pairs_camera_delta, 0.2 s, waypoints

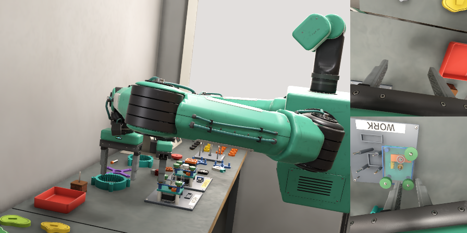R -44 190 1382, -10 98 16, 0 16 -99, 28. L -160 160 1230, -11 98 16, -96 -14 24, 80. Base. Camera 493, 10 -98 -15

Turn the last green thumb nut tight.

R: position x=+0 y=+0 z=+0 rotation rx=+3.3 ry=-29.9 rz=-5.3 | L: position x=+0 y=+0 z=+1 rotation rx=+0.1 ry=+0.0 rz=+0.1 | base forward=+0 left=+0 turn_left=+0.0
